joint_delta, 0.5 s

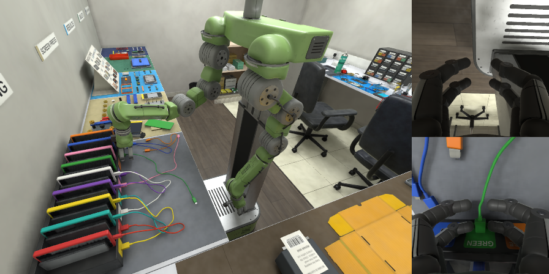R joints -19 8 53 48 43 -132 -24, 568 -52 842, 10 -6 -99, 1 100 -5, 19, tips 19 -19 130, 18 17 130, -18 18 130, -18 -18 130. L joints 0 -55 41 49 164 59 -106, 18 198 462, -27 0 -96, 0 -100 0, 30, tips 18 23 147, 18 -23 147, -18 -23 147, -18 23 147. Torso joints 656. Base. Camera 457 675 1495, -29 -72 -63, -94 35 4

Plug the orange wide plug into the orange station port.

R500500501500501499501505t500498500i500504500m500502501r500498500 L500500500500500500500501t500500499i500500500m500500500r500500501 B500500500
